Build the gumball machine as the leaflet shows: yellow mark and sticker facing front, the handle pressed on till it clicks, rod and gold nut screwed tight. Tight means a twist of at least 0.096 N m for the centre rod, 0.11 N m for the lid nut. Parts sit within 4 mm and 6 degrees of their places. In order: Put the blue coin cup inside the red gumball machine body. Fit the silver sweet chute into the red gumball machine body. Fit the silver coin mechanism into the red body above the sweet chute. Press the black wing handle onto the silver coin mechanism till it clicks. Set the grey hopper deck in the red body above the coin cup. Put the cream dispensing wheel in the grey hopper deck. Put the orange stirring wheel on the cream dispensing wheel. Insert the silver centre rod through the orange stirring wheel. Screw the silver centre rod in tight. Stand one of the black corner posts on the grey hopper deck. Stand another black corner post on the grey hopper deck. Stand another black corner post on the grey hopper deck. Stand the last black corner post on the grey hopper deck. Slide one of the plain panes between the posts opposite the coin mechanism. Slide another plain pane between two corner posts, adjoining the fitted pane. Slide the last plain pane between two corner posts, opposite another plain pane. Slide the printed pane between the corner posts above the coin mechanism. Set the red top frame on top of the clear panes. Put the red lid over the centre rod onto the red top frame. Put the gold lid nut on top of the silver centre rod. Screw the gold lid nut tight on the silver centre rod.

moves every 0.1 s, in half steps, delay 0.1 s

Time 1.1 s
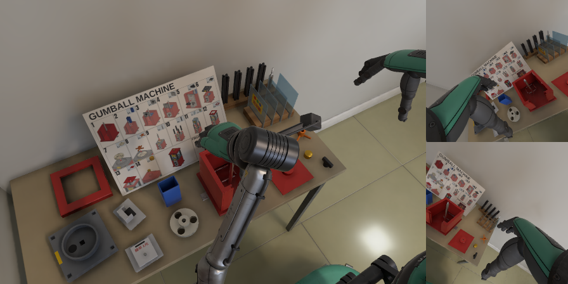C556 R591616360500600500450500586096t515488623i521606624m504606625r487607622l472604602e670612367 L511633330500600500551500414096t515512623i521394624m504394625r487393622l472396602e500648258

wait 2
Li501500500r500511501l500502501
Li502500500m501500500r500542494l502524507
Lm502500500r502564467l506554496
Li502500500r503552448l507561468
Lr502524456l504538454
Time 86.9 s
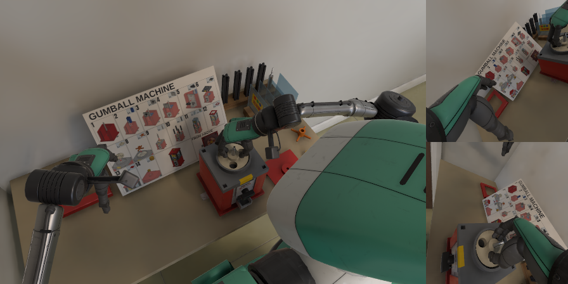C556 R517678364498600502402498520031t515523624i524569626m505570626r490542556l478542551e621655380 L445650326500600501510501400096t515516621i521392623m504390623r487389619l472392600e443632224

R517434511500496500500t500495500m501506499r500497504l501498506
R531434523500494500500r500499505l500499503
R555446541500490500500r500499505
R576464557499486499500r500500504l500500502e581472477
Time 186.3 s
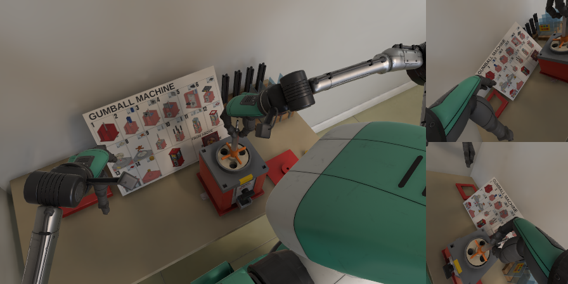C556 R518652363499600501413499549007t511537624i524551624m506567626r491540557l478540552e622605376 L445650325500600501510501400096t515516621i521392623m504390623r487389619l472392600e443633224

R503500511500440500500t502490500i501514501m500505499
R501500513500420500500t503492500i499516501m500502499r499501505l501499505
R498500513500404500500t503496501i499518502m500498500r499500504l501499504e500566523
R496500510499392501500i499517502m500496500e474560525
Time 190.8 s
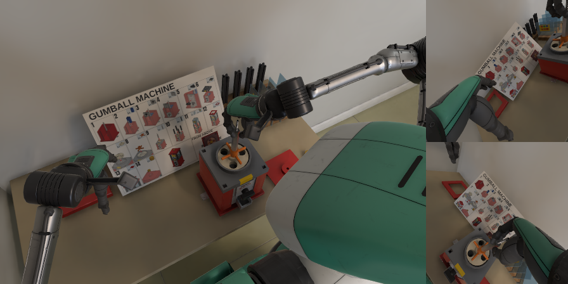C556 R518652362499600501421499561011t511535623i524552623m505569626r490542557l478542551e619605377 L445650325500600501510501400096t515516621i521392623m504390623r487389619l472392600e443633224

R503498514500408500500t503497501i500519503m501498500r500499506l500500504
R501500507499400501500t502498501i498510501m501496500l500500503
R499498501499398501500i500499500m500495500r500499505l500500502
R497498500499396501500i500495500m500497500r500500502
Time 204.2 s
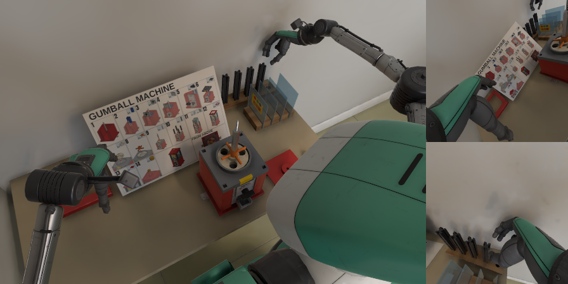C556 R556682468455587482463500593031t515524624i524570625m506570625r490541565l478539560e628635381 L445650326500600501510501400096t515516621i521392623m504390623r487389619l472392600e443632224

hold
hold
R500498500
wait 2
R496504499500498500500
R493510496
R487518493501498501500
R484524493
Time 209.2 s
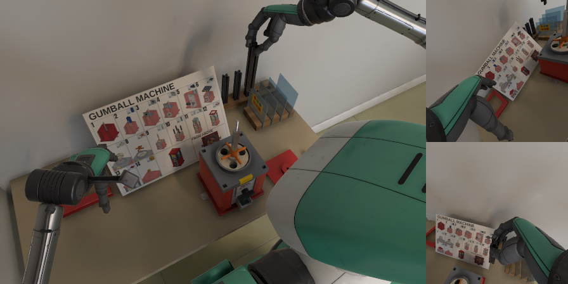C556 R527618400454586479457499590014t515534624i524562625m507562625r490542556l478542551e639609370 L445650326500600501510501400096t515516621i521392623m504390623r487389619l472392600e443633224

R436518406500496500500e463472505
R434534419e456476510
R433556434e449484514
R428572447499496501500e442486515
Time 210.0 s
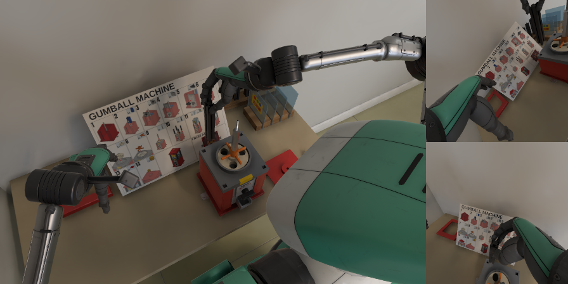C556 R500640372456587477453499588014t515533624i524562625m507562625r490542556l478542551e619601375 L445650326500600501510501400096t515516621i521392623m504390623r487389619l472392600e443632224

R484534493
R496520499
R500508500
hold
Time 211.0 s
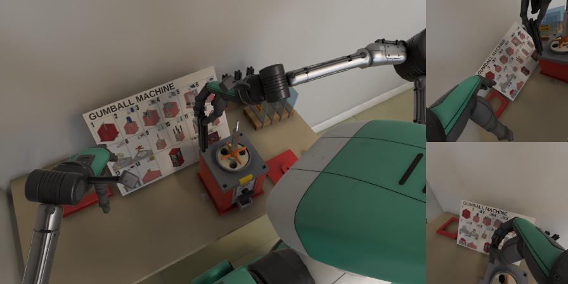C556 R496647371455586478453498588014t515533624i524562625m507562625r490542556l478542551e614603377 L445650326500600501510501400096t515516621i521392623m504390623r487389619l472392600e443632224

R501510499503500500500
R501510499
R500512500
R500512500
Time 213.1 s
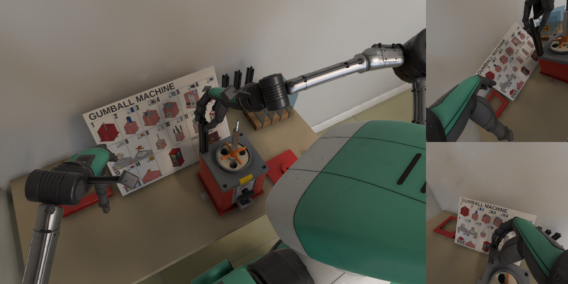C556 R497652371455587479453497588020t515531624i524565625m507565625r490542556l478542551e614604377 L445650326500600501510501400096t515516621i521392623m504390623r487389619l472392600e443633224

R535476544t500493500i500504500r500499503l500499502e545502492
R542490563500502500500t500496500r500499507l500498505
R547508582500504500500t500499500l500500504
R549526595r500500503l500499502
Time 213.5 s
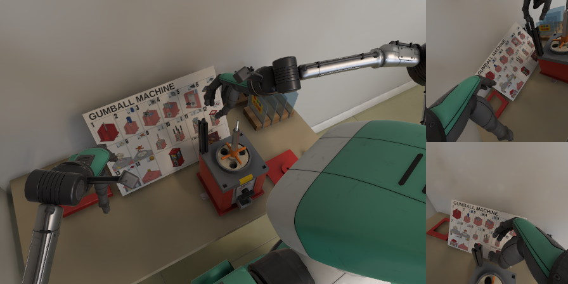C556 R505649382454587480455497589031t515524624i524570625m507570625r490540561l478540555e623605376 L445650326500600501510501400096t515516621i521392623m504390623r487389619l472392600e443632224

R550536602499504499500r500500502l501500502
R550540605497504500500r500500502e541534496
R550540605499504501500e534528495
R549540604500506500500r500500502l500500502
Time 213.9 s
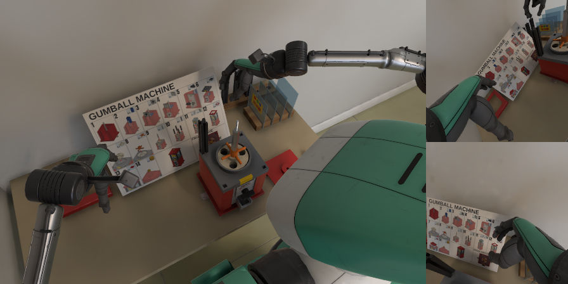C556 R516656403454586480457498590031t515524624i524570625m507570625r490540564l479540558e632614376 L445650326500600501510501400096t515516621i521392623m504390623r487389619l472392600e443632224

R550542602
R550540605500506500500
R553542605500506500500
R552542604501506499500e497518506
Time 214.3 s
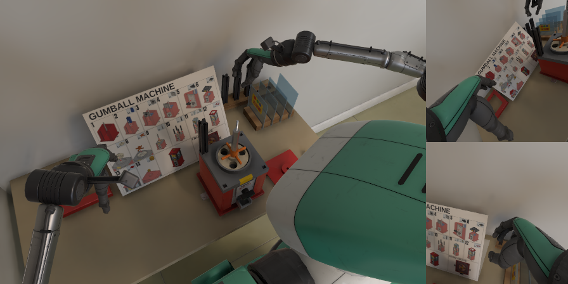C556 R526665425454586481460499592031t515524624i524570625m507570625r490540566l478540559e636620376 L445650326500600501510501400096t515516621i521392623m504390623r487389619l472392600e443633224

R552542604501506499500e489516508
R549540604503506500500
R547542599503506500500
R542538594
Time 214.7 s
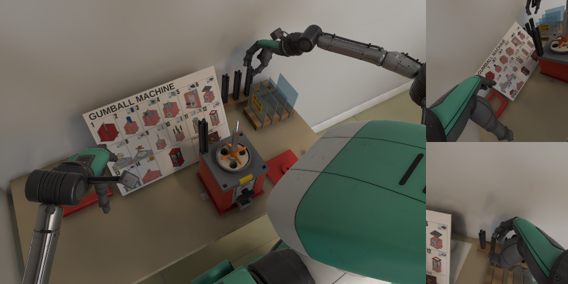C556 R537674447453587483463499593031t515524624i524570625m507570625r490540566l478540559e634624378 L445650326500600501510501400096t515516621i521392623m504390623r487389619l472392600e443632224

R533534577501504499500
R522530557
R511522531
R503514514501502501500
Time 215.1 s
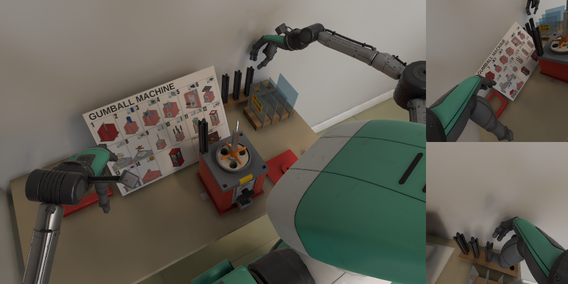C556 R543681462454587484465499594031t515524624i524570625m507570625r490540566l478540559e628630381 L445650326500600501510501400096t515516621i521392623m504390623r487389619l472392600e443632224

hold
hold
hold
hold
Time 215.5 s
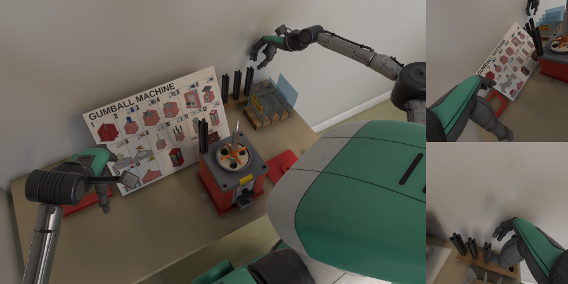C556 R543683463453587485466498594031t515524624i524570625m507570625r490540566l478540559e627632381 L445650326500600501510501400096t515516621i521392623m504390623r487389619l472392600e443632224

R496504499500498500500
R493510499500496500500
R487518496500496500500
R486522494500496500500
R486526494500496500500
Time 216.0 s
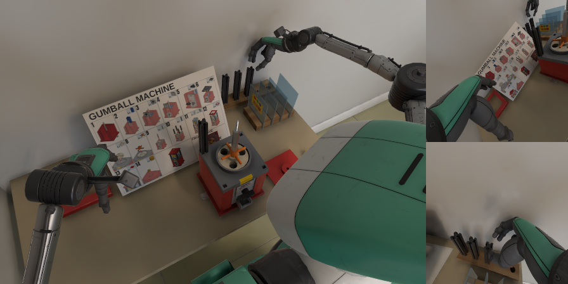C556 R542684462453587484464498593031t515524624i524570625m507570625r490540566l478540559e626633382 L445650326500600501510501400096t515516621i521392623m504390623r487389619l472392600e443632224

R487524496500496500500
R490518496
R493510496e494496503
R496504499
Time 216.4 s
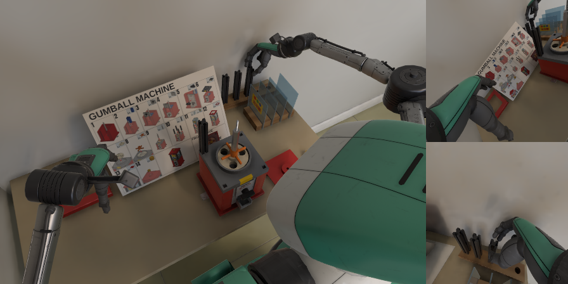C556 R539690461454587482462498592031t515524624i524570625m507570625r490540566l478540559e624635382 L445650326500600501510501400096t515516621i521392623m504390623r487389619l472392600e443632224

hold
hold
R501500499
Rt500502500i500498500m500497500
Rt500508500i500492500m500492500
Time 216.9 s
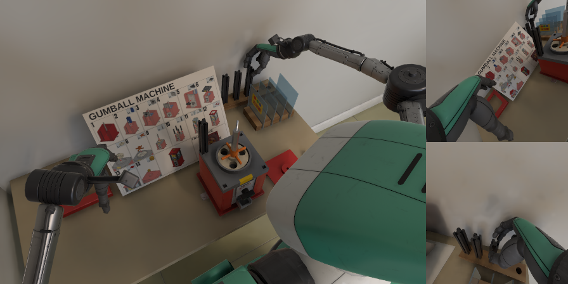C556 R539690461454587482462498592031t515524624i524570625m507570625r490540566l478540559e623634382 L445650326500600501510501400096t515516621i521392623m504390623r487389619l472392600e443633224

Rt500512500i500489500m500488500
Rt500503500i500499500m500499500
Rt501511497i499496499m499495498r500500498l501500499
Rt502522492i498492497m499491495r500500497l501500497
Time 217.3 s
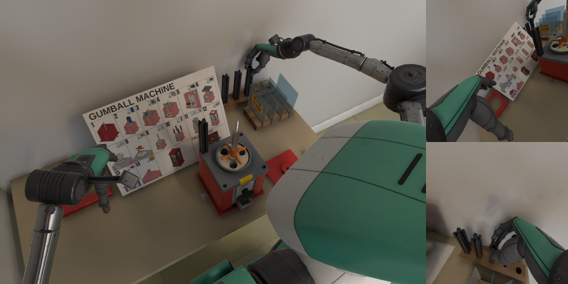C556 R539690461454587483462498592018t515530625i524564625m507563626r490540566l478540559e623634382 L445650326500600501510501400096t515516621i521392623m504390623r487389619l472392600e443633224

Rt503527488i498486495m499486493
R500492500t503525489r500500497
R500484500t503526490i498486495m499485494r500500497l500500498
R501472499m499486494l500500498
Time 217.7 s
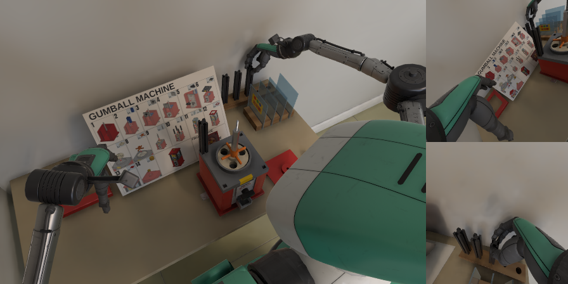C556 R539689461454587483462498592014t515533623i524562625m506562624r490540562l479540556e623634382 L445650326500600501510501400096t515516621i521392623m504390623r487389619l472392600e443633224

R500462497r500500497l500500498
R503444494t503526489l500501498
R504428490r500501497l500501498
R507410484
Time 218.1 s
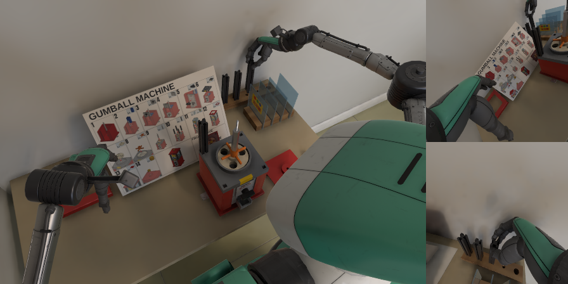C556 R539680460454587483462498592014t515533624i523562625m506562625r490540559l479540554e625631382 L445650326500600501510501400096t515516621i521392623m504390623r487389619l472392600e443633224

R509400477r500501498l500501498e524460487
R512388472e524452485
R512382469499498499500
R513378470t502526489r499501499
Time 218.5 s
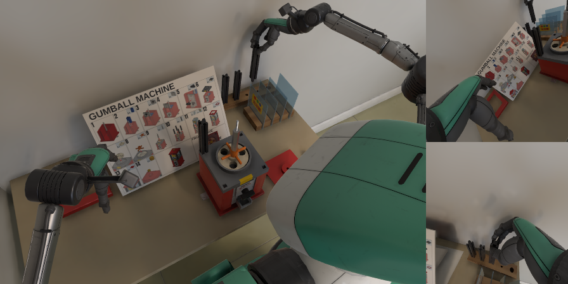C556 R541659456454587483462498592014t515533624i523562625m506562625r490541557l478541552e630623379 L445650326500600501510501400096t515516621i521392623m504390623r487389619l472392600e443632224

R514386469497498500500
R512382472
R510384468e502460487
R506398455499498499500e504460484
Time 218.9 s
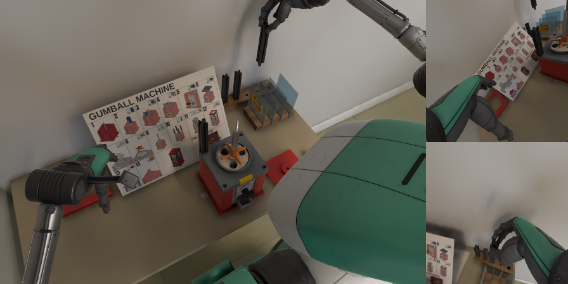C556 R544634449454587482461499592014t515533624i523562625m506562625r490542556l478542551e633616377 L445650326500600501510501400096t515516621i521392623m504390623r487389619l472392600e443632223

R502420439
R493444419500496500500
R487470401
R482486388499496501500
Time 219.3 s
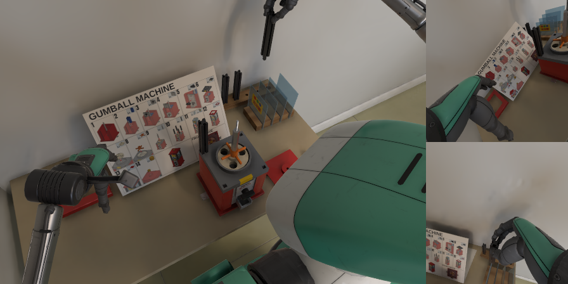C556 R543620435454587481460499592014t515533624i523562625m506562625r490542556l478542551e636610373 L445650326500600501510501400096t515516621i521392623m504390623r487389619l472392600e443632224

R480496382499496501500e538500476
R478500378500496500500
R478502378500496500500
R475512387499494499500
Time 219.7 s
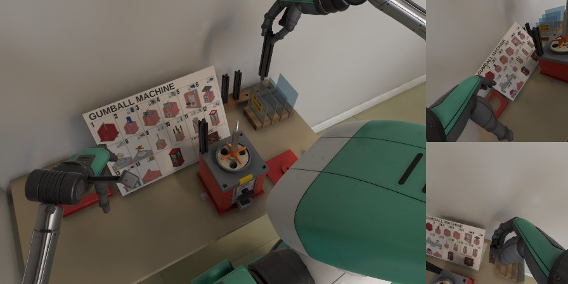C556 R539618410454587481458498591014t515533624i523562625m506562625r490542556l478542551e644611368 L445650326500600501510501400096t515516621i521392623m504390623r487389619l472392600e443632224

R472526401
R467548421500496500500
R462570439499496501500e499502501
R461586460
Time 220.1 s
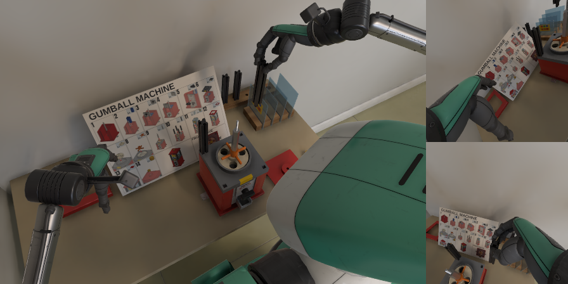C556 R533626391455587480456498590014t515533624i523562625m506562625r490542556l478542551e646612367 L445650326500600501510501400096t515516621i521392623m504390623r487389619l472392600e443632224

R463590474500498500500
R472580483500498500500
R480562489
R492538494
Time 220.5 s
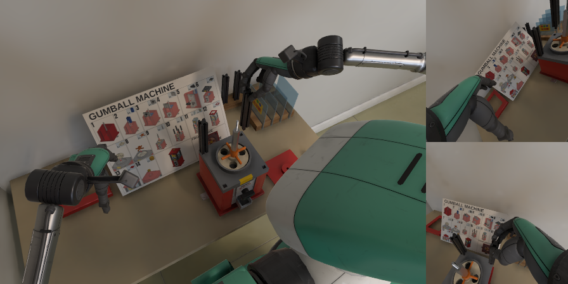C556 R526643386455587479455498589014t514533624i523562625m506562625r490542556l478542551e644613369 L445650326500600501510501400096t515516621i521392623m504390623r487389619l472392600e443633224

R497522497
hold
hold
hold
